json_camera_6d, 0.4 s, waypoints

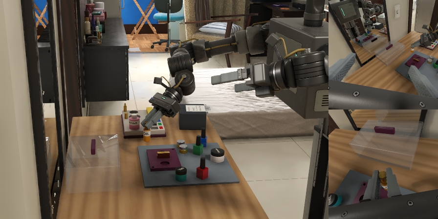R -61 51 1604, -65 70 -28, -61 -27 74, 14. L 160 -63 1150, -81 12 58, 59 11 80, 110. Base. Camera 1577, 1 -94 -34
{"right": {"position": [-0.061, 0.051, 1.604], "rotation": [-0.446, -0.654, -0.611, -0.612, -0.275, 0.741], "gripper": 0.014}, "left": {"position": [0.160, -0.063, 1.150], "rotation": [-0.033, -0.986, 0.165, 0.590, 0.114, 0.800], "gripper": 0.110}, "base": [0.000, 0.000, 0.000]}

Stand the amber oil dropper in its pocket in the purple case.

{"right": {"position": [-0.096, -0.030, 1.738], "rotation": [-0.492, -0.681, -0.542, -0.489, -0.299, 0.820], "gripper": 0.009}, "left": {"position": [0.160, -0.063, 1.150], "rotation": [-0.033, -0.986, 0.166, 0.589, 0.115, 0.800], "gripper": 0.110}, "base": [0.000, 0.000, 0.000]}
